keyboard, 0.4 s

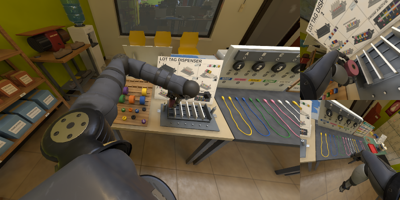R 524 178 70, 0 100 0, 72 0 69, 96, tips 15 -12 123, 21 106 124, 4 106 125, -13 107 122, -28 104 102. L 139 449 416, -20 98 1, -4 0 -100, 33, tips 13 -16 124, 16 -83 126, 6 -45 63, -10 -43 56, -22 -42 51. Base. Head 46 45. Camera 543, 0 71 70, 100 0 0

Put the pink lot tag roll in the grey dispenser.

L> d4 f21 s1 q2 l3 x15
